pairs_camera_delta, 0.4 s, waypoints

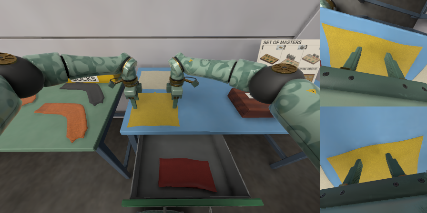R 76 -24 583, 0 70 72, 1 72 -70, 56. L -132 -22 581, 2 69 72, -2 -72 69, 55. Base. Head 0 46. Camera 1248, 0 -70 -72

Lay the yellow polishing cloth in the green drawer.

R: position x=-4 y=+18 z=+26 | L: position x=-2 y=+20 z=+23 | base forward=+0 left=+0 turn_left=+0.0 | head pan=-0.1 tilt=+0.0
